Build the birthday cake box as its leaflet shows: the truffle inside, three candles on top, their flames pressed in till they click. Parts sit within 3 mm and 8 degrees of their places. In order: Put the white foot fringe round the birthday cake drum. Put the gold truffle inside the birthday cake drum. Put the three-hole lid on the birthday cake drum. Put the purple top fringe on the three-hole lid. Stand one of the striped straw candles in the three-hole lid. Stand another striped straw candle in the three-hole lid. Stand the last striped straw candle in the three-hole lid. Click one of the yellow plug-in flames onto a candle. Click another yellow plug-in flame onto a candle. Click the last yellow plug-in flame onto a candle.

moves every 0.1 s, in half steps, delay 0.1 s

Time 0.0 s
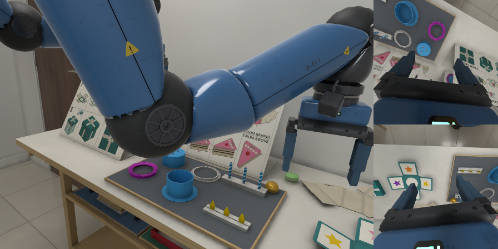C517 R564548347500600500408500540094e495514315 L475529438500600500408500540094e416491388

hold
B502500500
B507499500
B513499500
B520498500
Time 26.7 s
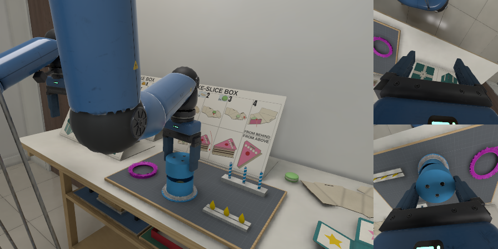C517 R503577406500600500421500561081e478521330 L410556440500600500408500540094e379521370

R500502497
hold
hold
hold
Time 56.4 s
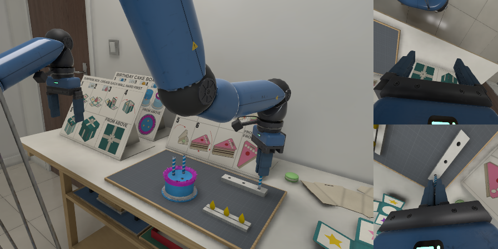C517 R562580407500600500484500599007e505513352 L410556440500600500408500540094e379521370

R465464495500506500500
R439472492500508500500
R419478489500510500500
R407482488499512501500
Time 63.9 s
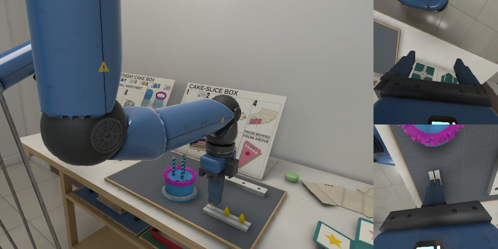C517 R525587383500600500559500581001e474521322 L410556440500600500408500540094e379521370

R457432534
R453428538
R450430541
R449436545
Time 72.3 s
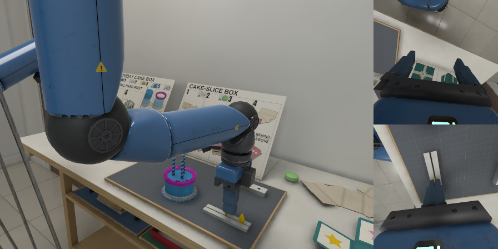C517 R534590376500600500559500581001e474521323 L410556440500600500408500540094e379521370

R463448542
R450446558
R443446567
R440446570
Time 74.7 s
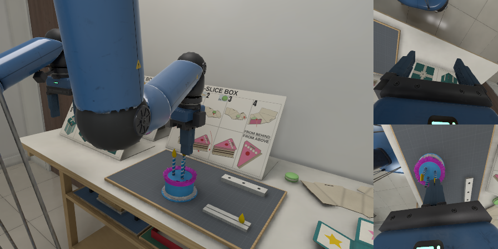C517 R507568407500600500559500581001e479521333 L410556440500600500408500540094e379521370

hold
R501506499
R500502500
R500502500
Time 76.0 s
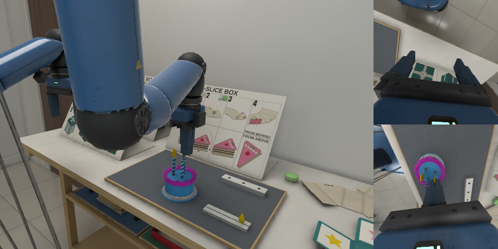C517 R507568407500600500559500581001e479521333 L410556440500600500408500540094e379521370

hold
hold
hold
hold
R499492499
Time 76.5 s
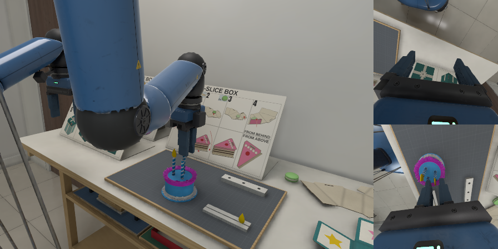C517 R507568407500600500559500581019e479521333 L410556440500600500408500540094e379521370

R500482497
R503470494
R507460493
R521476479
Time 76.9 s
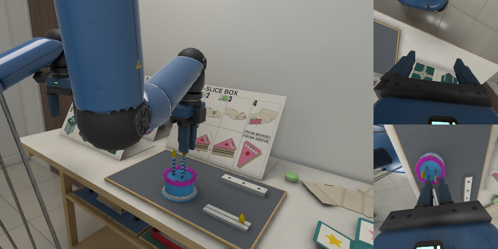C517 R507564406500600500559500581019e479521333 L410556440500600500408500540094e379521370

R540504461
R553530445
R561546437
R564554434
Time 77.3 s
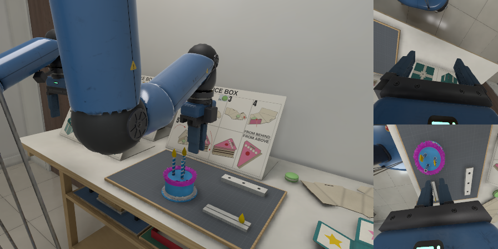C517 R515564399500600500559500581019e479521329 L410556440500600500408500540094e379521370

R564554431
R566554433
R564554434
R561554437
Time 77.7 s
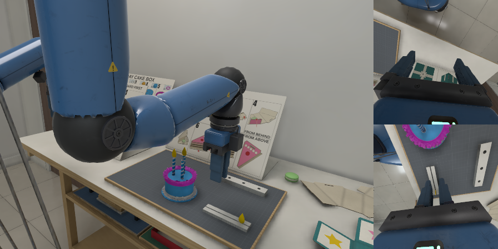C517 R529576384499600500559500581019e476521325 L410556440500600500408500540094e379521370

R557554441
R544550454
R527544473
R514532489
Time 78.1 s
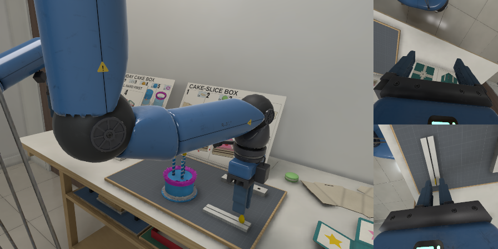C517 R540587371499600500559500581019e476521325 L410556440500600500408500540094e379521370

R504520496
R500510500
hold
hold
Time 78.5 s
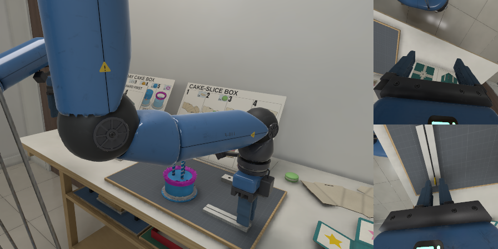C517 R542593370500600500559500581019e477521326 L410556440500600500408500540094e379521370

R499500499500500500493
hold
hold
R500500500500500500494
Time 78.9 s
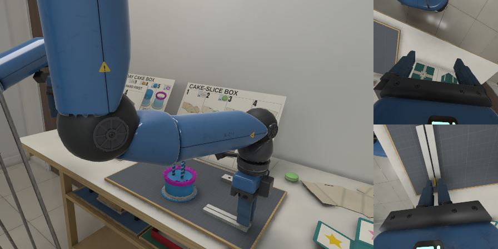C517 R542593370500600500559500581012e477521326 L410556440500600500408500540094e379521370

R500500500500500500496
R500500500500500500497
hold
R500500500500500500497
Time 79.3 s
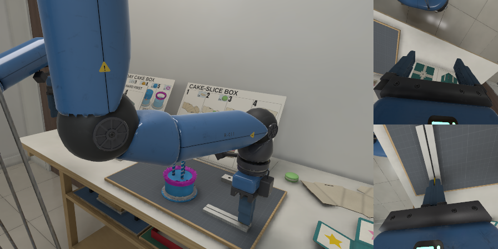C517 R542593370500600500559500581002e477521326 L410556440500600500408500540094e379521370

hold
hold
hold
R500494500
R500486500
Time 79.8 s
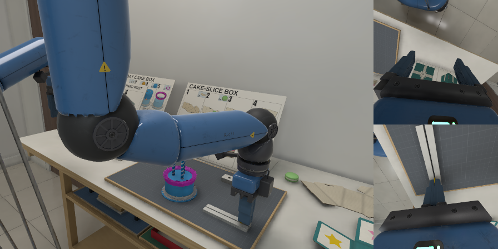C517 R542593370500600500559500581001e477521326 L410556440500600500408500540094e379521370

R496474501
R490462507
R476456518
R459454532
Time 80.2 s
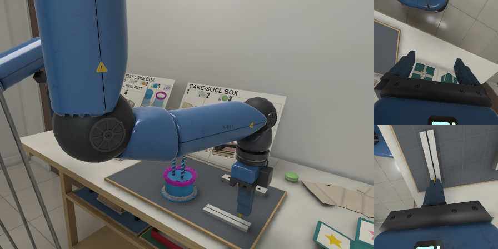C517 R541586371500600500559500581001e476521325 L410556440500600500408500540094e379521370

R443454545
R435454553
R432454556
R429454556
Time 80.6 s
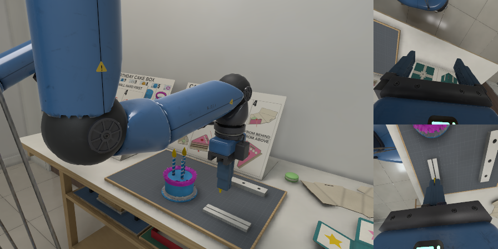C517 R528576381501600500559500581001e474521323 L410556440500600500408500540094e379521370

R430456555
R433456555
R440460550
R450468541
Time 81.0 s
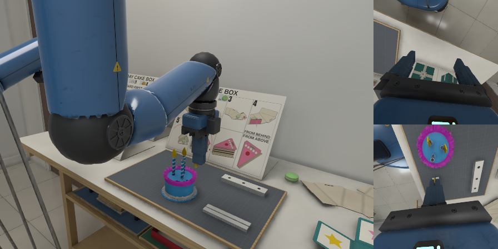C517 R513566393501600500559500581001e476521324 L410556440500600500408500540094e379521370

R467478527
R483488514
R493494504
R499498501
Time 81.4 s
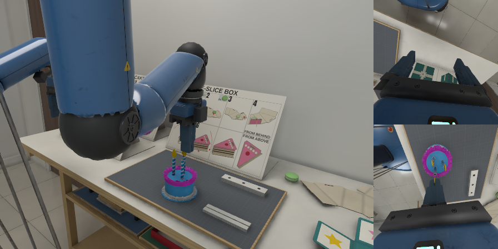C517 R507562398500600500559500581001e477521326 L410556440500600500408500540094e379521370

hold
hold
R499504501
R497508503
R497512503
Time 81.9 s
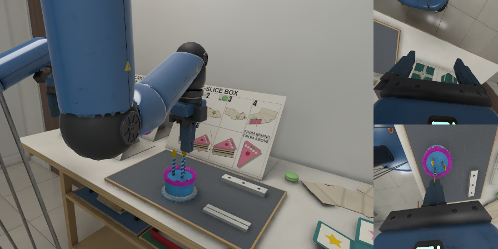C517 R507562399500600500559500581001e477521327 L410556440500600500408500540094e379521370

R497516503
R497514500
R499512499
R500512500
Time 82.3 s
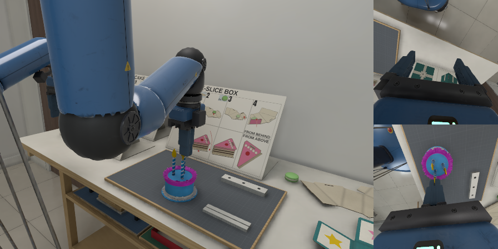C517 R506565399500600500559500581001e477521326 L410556440500600500408500540094e379521370

R500514500
R500514500
R500512500
R500510497
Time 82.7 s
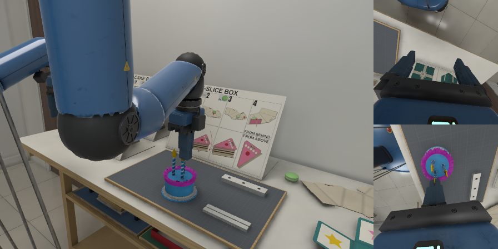C517 R506568399500600500559500581001e477521326 L410556440500600500408500540094e379521370

hold
R501504499
R500500500
hold
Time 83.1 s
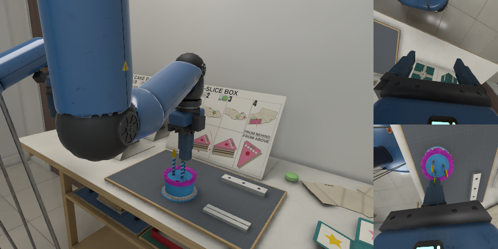C517 R506568399500600500559500581001e477521326 L410556440500600500408500540094e379521370

hold
hold
R499500499500500500518
hold
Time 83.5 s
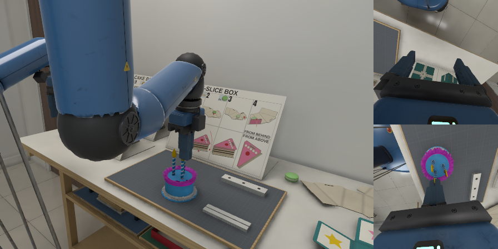C517 R506568399500600500559500581001e477521326 L410556440500600500408500540094e379521370

hold
hold
hold
hold
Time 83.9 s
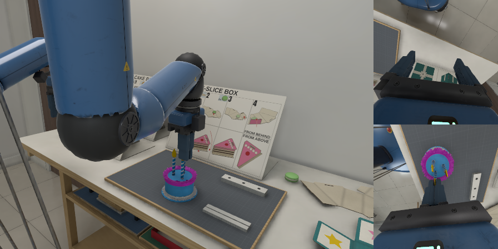C517 R506568399500600500559500581012e477521326 L410556440500600500408500540094e379521370

R501498499
R501486499
R500472500
R500466503
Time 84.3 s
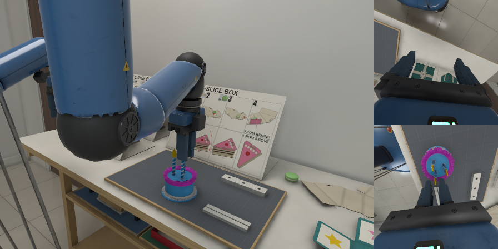C517 R506567399500600500559500581019e477521326 L410556440500600500408500540094e379521370

R500468500
R500480500
R500492500
hold
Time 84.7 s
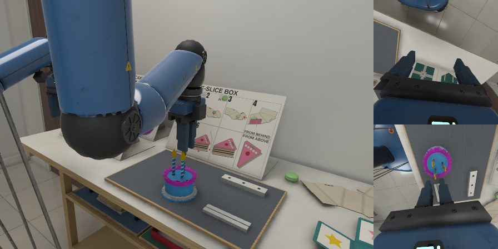C517 R506561399500600500559500581019e477521327 L410556440500600500408500540094e379521370

hold
R486498500500500500540
R467496501500500500540
R441490502500500500540
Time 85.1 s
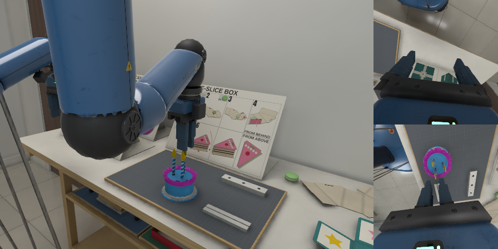C517 R505560399500600500559500581019e477521327 L410556440500600500408500540094e379521370

R417488504500500500540
R408488504500500500540
R409488505500500503538
R414490504500500503500
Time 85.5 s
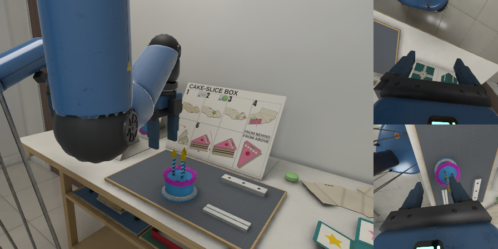C517 R489558400501600500559499581070e476521324 L410556440500600500408500540094e379521370

R419494504
R425498504
R432498505
R449498502
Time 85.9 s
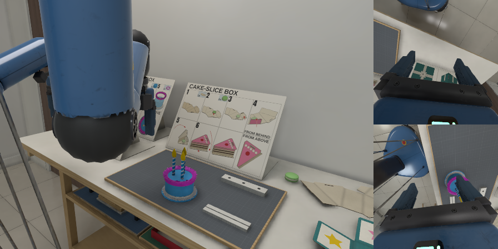C517 R471557401500600500559500581094e477521325 L410556440500600500408500540094e379521370

R467498501
R483500500
hold
hold
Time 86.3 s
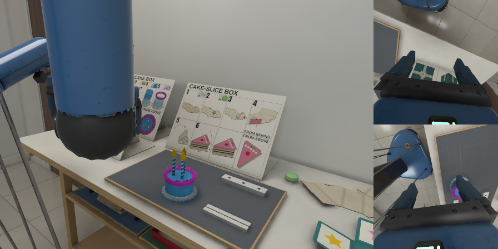C517 R463556401500600500559500581094e476521326 L410556440500600500408500540094e379521370

hold
hold
hold
R500498500
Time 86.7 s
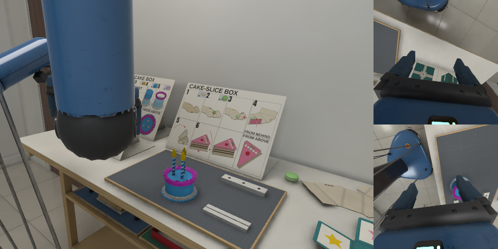C517 R463556401500600500559500581094e476521326 L410556440500600500408500540094e379521370

hold
hold
hold
hold
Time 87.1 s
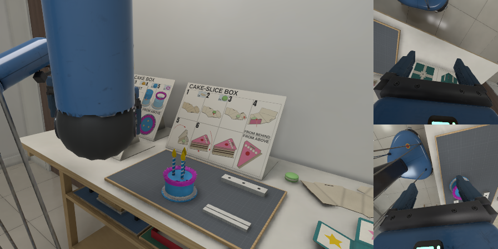C517 R463556401500600500559500581094e476521326 L410556440500600500408500540094e379521370

hold
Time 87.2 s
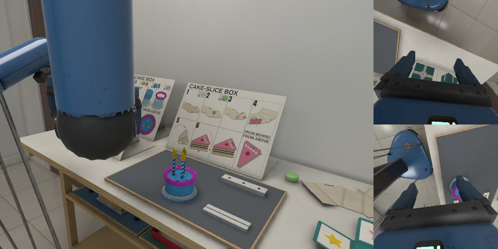C517 R463556401500600500559500581094e476521326 L410556440500600500408500540094e379521370

hold
hold
R500500500
done
